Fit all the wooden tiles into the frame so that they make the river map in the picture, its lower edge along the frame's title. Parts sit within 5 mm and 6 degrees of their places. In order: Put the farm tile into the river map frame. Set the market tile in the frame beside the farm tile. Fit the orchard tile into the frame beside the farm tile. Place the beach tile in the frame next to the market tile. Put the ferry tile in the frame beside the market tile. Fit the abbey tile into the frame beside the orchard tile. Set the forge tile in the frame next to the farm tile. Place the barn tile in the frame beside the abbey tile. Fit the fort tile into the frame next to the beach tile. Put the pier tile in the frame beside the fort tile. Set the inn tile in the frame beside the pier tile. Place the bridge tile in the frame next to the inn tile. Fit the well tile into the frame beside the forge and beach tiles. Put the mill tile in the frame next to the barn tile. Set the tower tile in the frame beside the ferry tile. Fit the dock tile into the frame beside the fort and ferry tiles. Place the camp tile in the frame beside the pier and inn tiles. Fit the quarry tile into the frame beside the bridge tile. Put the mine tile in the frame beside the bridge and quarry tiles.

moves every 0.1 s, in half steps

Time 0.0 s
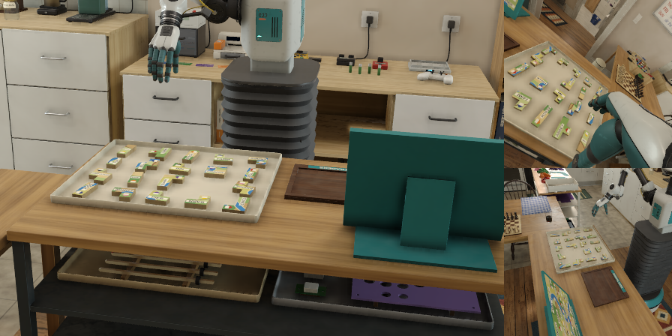C520 R445615753500600500484500401096t515488623i521606624m504606625r487607622l472604602e418522838

R504500500
Rm500498500
Ri498500500m500481499r500489501l500498501
Ri496500500m500456485r500458494l502476507
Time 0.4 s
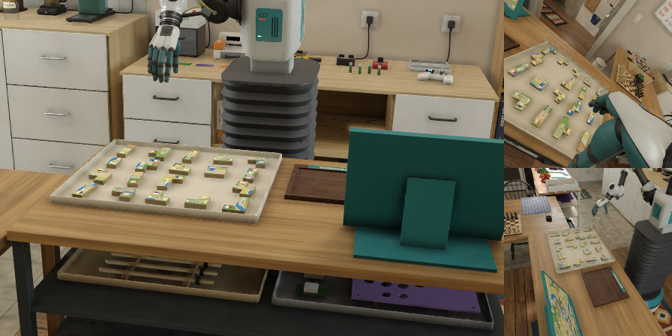C520 R445615753500600500484500401096t515488623i520606624m504594625r487599622l472602603e418523839

Ri495500500m502445462r502437467l506446496
Rm502459456r503449447l507439468
Ri498500500m502482469r502477457l505461455
Rl501489465
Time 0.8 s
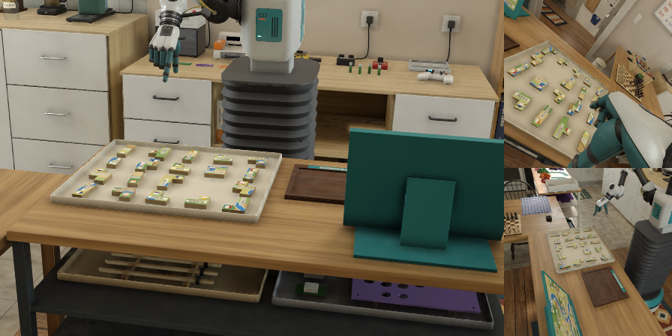C520 R445615753500600500484500401071t515488623i516605624m506544580r490540572l479537570e418523839

Rm500499494r500500496l500500486
Rm500500495r500500498l500502495
Rr500500498l500501497 B500503501
Rr500500498 B500510503
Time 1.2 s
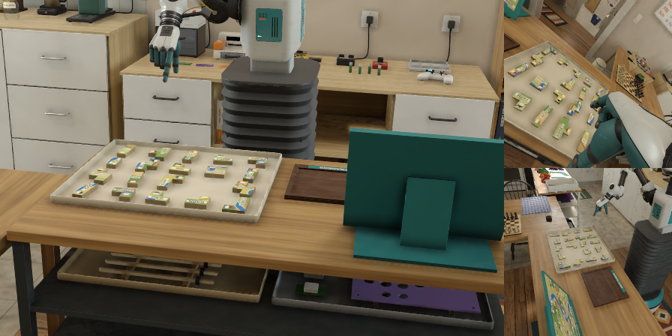C520 R446615753501600500484500401072t515488623i515605624m506544574r490540569l478539561e418523838

Rr500500498 B500519506
Rr500500498l501500499 B501529509
B501538512
B501546515
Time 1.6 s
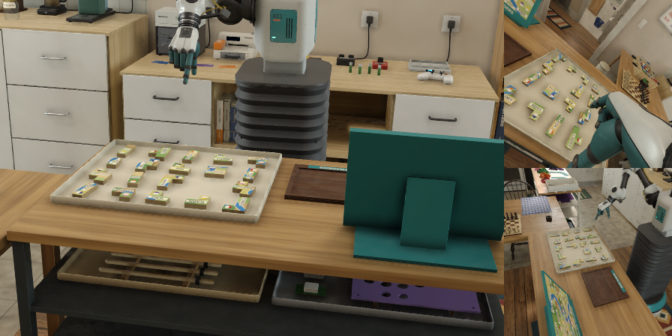C520 R463615748500600500487500401072t515488623i515605624m506544574r490540567l479539560e431522833

Rr500501499 B501552517
B501558518
R503502499 B500564520
B500569522
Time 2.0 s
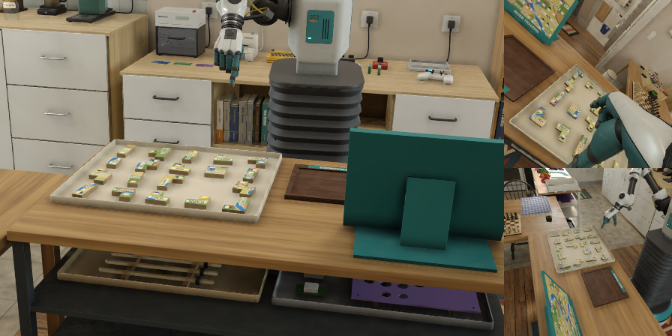C520 R496614741500600500493500400072t515488623i515605624m506543574r490540566l479539560e455523824

B501569522
B501567521
B500568521
R503500504 B500566521
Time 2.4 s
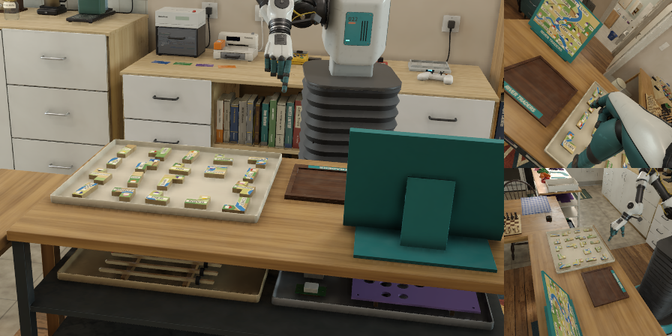C520 R532615734500600500499500400072t515488623i515605624m506543574r490540566l479539560e485525815

B501562520
B501557518
B500550516
B500543514
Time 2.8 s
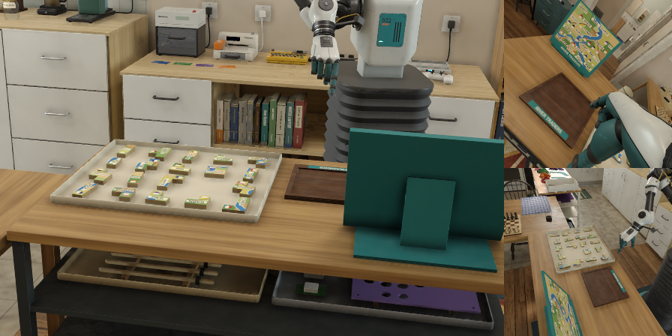C520 R562615731500600500504500400072t515488623i515605624m506543574r490540566l479539560e511525809

B501536511
B501526508
B500517506
B500508503
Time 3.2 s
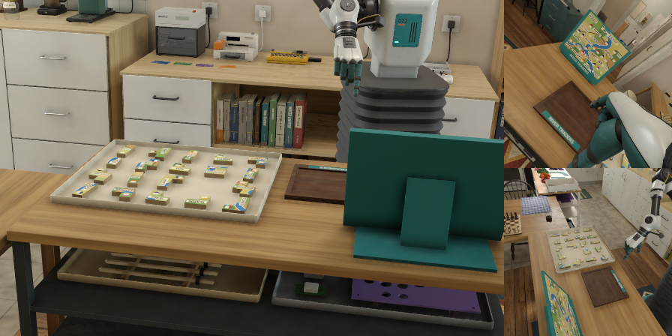C520 R575615730500600500507500400072t515488623i515605624m506543574r490540566l479539560e524525806

hold
hold
hold
hold
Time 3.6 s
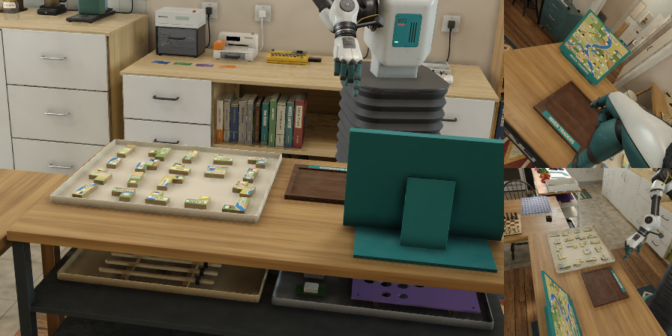C520 R574615730500600500507500400072t515488623i515605624m506543574r490540566l479539560e525525806

hold
hold
hold
R500502500t500510501i500490501
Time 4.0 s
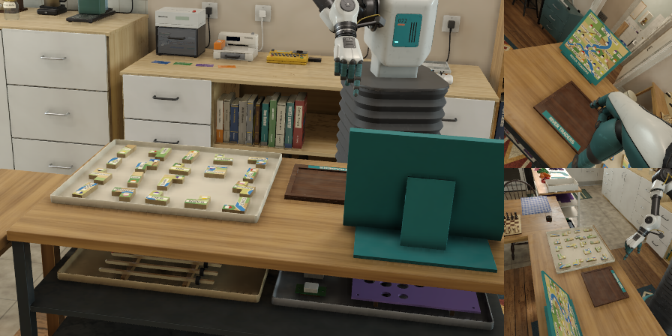C520 R574615730500600500507500400071t515488623i515605624m506543574r490540566l479539560e525525806

R499502502t500512501i500489501
Rt500513501i500487500
R502502501t500510497i499487490
Rt500511490i500486484
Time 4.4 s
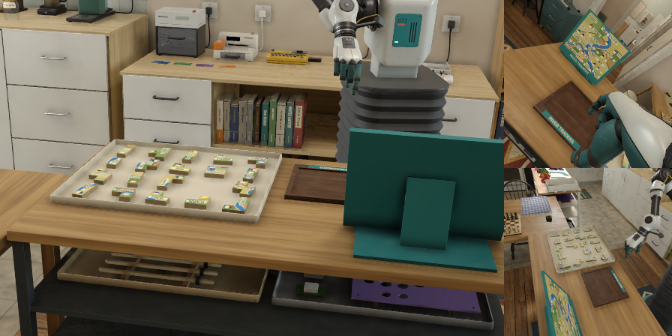C520 R574615730500600500507500400044t515505623i515585620m506543574r490540566l479539560e524526806

Rt501513483i501489484
Ri501491492
Rt501509491i501496497
Rt500504497i501497500
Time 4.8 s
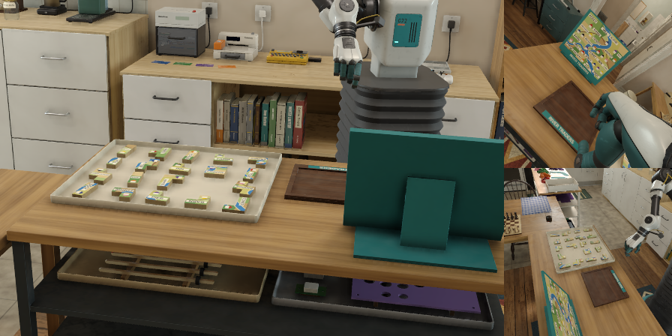C520 R574615730500600500507500400026t517518607i516574608m506543574r490540566l479539560e525526806

R504502502t500503499i500499500
Ri500498500
R504502502t500504499i500495498m500500498r500500498l500500498
R504502502t500501500i500499500m501500500r500500499l500499500
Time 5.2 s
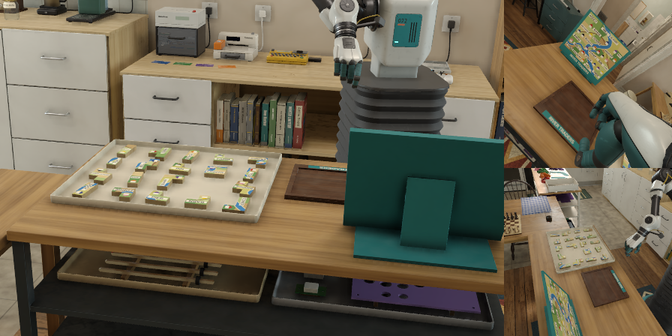C520 R574615730500600500507500400021t516521606i517571607m506544573r490540565l479540559e525526806

Ri500501500m500500501r500499500
Rr500500501l500500501
hold
R497498496497502501500i500501500
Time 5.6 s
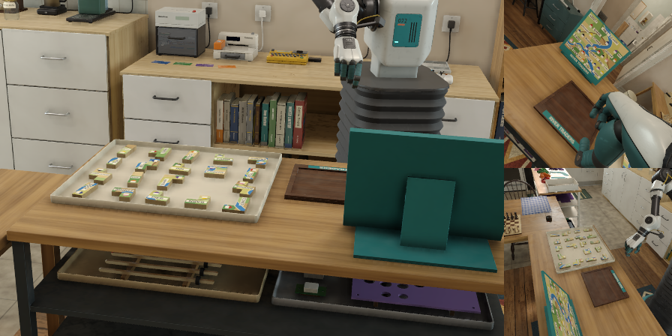C520 R574615730500600500507500400023t516520607i517573607m506544574r490540566l479539560e525526806

R490494488496504500500
R479488480491508500500
R469482473488512501500
R459476465487514500500
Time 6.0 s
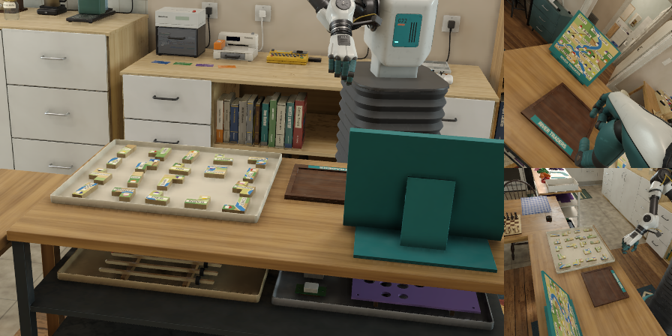C520 R569612725500600494500494400023t517520607i517573607m506544574r490540566l478539560e521529808

R449472460484518501500
R436468458481522502500
R425466457479526501500
R412466457478530500500
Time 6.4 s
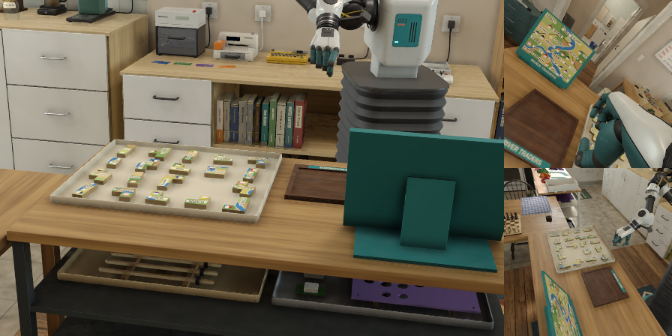C520 R555605716498598481484481403023t517520607i517574607m506544574r490540566l478539560e515537812

R401468460478534500500
R389472467479540498500
R382478475481544497500
R377488486482546495500
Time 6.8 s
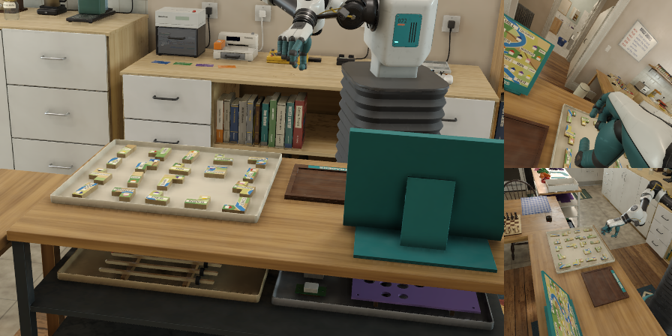C520 R531600709493595469458469415023t517520607i517574607m506544574r490540566l478539560e506552816

R372498495484548496500
R371514505488550494500
R374528514493552492500
R383542523496550491500
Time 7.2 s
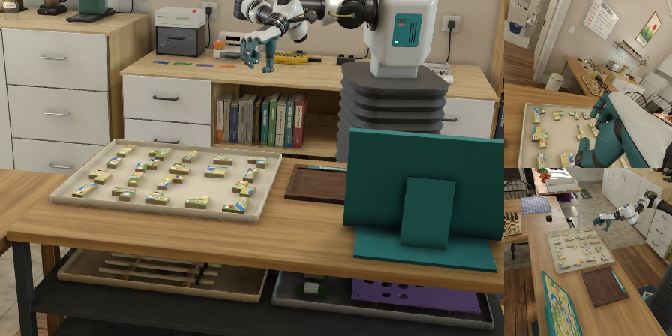C520 R505603710487593465430466437023t517520607i517574607m506544574r490540566l478539560e502572820

R393556533498550490500
R405570541504550488500
R419580544506548488500e514588498
R435586547509546487500e519586494
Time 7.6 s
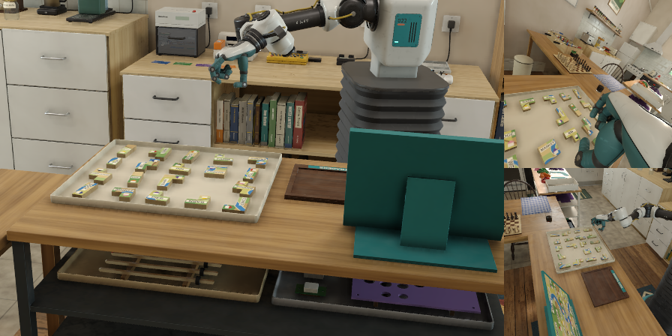C520 R486617718485595472410475464023t517520607i517574607m506544574r490540566l478539560e503593820

R452592549512544486500
R468592549515540485500
R481590546515536485500
R492584541515530488500
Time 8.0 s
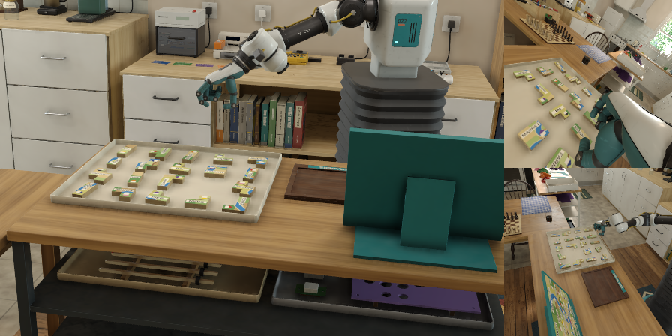C520 R480635728490598485402488488023t517520607i517574607m506544574r490540566l478539560e509610818

R503578538515526488500
R510570532515524488500
R512560529513520489500
R515552523512516490500
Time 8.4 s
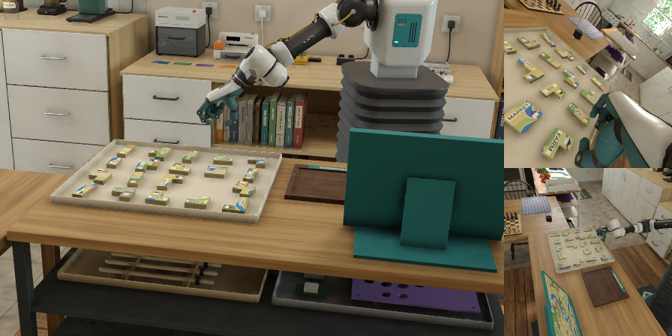C520 R482649735497600496400497502023t517520607i517574607m506544574r490540566l478539560e515621815

R513538518510512494500
R511526513506508497500
R507514508504504497500
hold
